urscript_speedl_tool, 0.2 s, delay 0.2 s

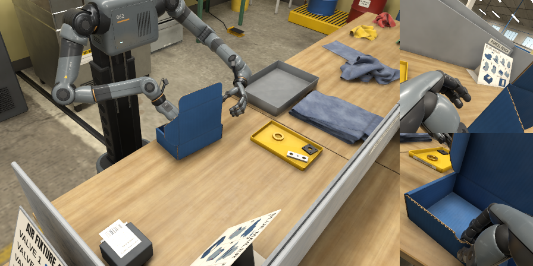R -56 930 1140, 14 97 21, 76 3 -65, 0, tips 17 39 123, 24 54 124, 6 52 124, -13 49 121. L 164 819 1140, -71 40 -57, -62 1 78, 56, tips 17 -9 123, 27 -81 125, 6 -81 124, -16 -81 121. Base. Camera 1804, 4 65 76, 100 -5 0

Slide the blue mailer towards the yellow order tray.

speedl(in_tool([-0.002, -0.001, -0.005, 0.00, 0.00, 0.00]), a=5) # right
rq_move(254) # right
set_thumb([-0.005, -0.052, 0.029]) # right
set_index([0.000, 0.041, 0.019]) # right
set_middle([0.000, 0.006, 0.001]) # right
set_ring([0.000, 0.000, 0.000]) # right
speedl(in_tool([-0.013, 0.031, -0.013, -0.04, -0.09, 0.02]), a=5) # left
rq_move(132) # left
set_thumb([0.001, -0.021, 0.000]) # left
set_index([0.001, 0.026, 0.003]) # left
set_middle([0.000, 0.025, 0.000]) # left
set_ring([0.001, 0.026, 0.000]) # left
set_base([0.000, 0.000, 0.00])
